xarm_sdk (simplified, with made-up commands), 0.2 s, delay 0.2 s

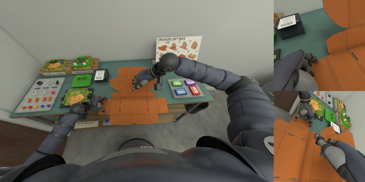R 437 -89 233, 7 -15 -99, 42 90 -11, 0, tips 64 96 80, 23 81 105, 5 84 111, -13 78 106, -32 68 91. L 456 205 14, -2 -43 -90, -100 2 2, 67, tips 15 10 122, 15 -101 125, 6 -43 74, -10 -40 67, -21 -39 60. Base. Head -6 56. Camera 119 -9 669, 56 -6 -83, -10 -99 0
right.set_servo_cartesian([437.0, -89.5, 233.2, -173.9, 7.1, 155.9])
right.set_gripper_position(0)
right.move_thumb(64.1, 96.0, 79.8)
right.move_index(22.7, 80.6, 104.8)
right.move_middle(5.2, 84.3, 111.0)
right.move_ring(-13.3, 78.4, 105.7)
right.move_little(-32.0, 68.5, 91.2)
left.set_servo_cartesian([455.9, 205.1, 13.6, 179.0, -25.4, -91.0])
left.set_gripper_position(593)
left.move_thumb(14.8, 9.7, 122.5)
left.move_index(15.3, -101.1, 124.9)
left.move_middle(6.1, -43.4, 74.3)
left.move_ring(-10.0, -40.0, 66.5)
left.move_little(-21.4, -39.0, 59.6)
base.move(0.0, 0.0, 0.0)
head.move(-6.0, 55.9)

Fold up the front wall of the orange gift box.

right.set_servo_cartesian([432.0, -105.3, 148.8, -174.6, 10.5, 169.0])
right.move_thumb(64.2, 95.9, 79.8)
right.move_ring(-13.6, 78.1, 105.5)
right.move_little(-32.0, 68.4, 91.2)
left.set_servo_cartesian([452.7, 206.9, 3.6, 178.3, -25.1, -91.0])
left.set_gripper_position(455)
left.move_thumb(10.9, 6.2, 123.1)
left.move_index(14.2, -91.8, 126.8)
left.move_middle(6.1, -44.0, 74.6)
left.move_ring(-10.1, -39.9, 66.7)
left.move_little(-20.6, -38.8, 59.5)
